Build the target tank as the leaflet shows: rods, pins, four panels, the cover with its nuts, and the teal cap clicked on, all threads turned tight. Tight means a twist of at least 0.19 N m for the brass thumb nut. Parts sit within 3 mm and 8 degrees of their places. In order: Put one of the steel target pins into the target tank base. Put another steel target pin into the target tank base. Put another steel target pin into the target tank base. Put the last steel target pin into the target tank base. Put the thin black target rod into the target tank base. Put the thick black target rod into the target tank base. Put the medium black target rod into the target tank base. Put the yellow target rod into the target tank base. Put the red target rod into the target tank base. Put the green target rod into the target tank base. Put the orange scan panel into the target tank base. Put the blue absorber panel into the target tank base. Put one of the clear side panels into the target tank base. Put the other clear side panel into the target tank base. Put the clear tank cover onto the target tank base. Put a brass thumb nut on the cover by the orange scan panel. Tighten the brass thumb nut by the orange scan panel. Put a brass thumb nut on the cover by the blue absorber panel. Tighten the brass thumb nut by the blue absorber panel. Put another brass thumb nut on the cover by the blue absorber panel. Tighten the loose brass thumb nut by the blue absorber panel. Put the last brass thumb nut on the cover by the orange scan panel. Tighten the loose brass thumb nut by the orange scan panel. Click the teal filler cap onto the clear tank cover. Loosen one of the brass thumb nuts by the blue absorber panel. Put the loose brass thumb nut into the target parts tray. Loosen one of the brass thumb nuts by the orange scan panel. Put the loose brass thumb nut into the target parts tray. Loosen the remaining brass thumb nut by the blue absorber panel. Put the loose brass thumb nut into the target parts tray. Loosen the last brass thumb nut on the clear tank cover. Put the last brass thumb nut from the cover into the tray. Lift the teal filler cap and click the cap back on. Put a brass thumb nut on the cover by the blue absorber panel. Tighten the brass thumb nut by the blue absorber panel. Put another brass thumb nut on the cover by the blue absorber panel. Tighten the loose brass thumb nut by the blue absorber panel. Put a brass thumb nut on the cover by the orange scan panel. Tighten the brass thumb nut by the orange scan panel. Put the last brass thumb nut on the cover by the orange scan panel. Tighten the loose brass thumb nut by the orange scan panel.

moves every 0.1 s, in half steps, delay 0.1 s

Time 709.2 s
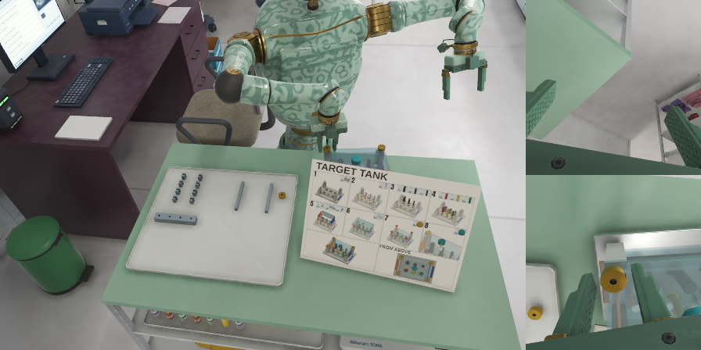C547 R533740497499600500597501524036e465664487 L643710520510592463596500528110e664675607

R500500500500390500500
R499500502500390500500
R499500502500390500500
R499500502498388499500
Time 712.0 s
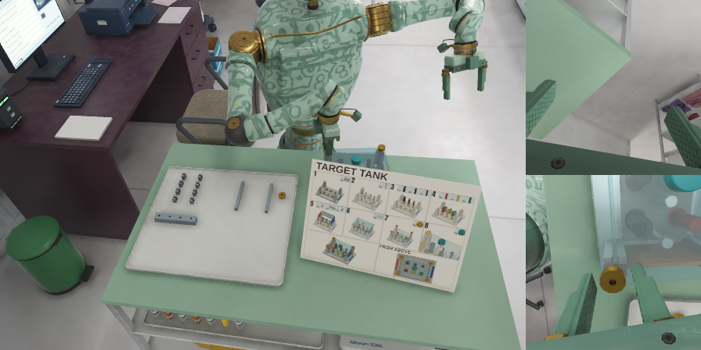C547 R534740497498600500514500401036e466706490 L644710520510592463596500528110e664675607

hold
R500498500
R500498500500526500500
R500498500500568500500
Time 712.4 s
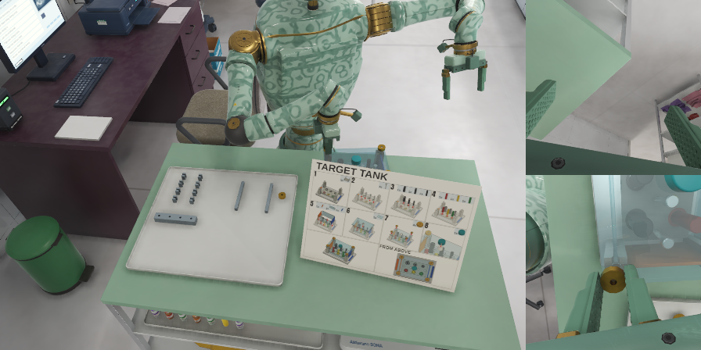C547 R534740497498600500512500401023e466706490 L644710520510592463596500528110e664675607

R500498500500596500500
R498498499500606500500
R498498499500606500500e492466492
R499498502500608500500
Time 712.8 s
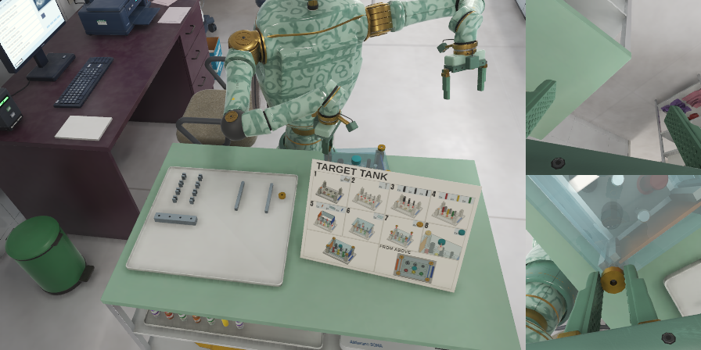C547 R534740497499600500445499417022e464699488 L644710520510592462596500528110e664675607

R499498502500608500500
R499498502500608500500
R499498502500608500500e497468497
R499498502500606500500
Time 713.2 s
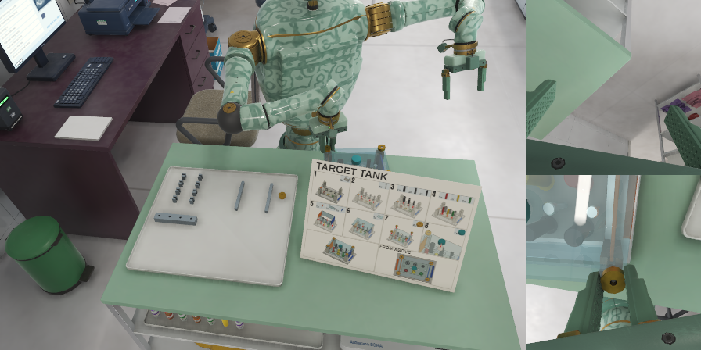C547 R534740497499600500402499483022e463691486 L643710520510592463596500528110e664675607

R499498502500606500500
R500498500500608500500
R500498500500606500500
R500498500500608500500
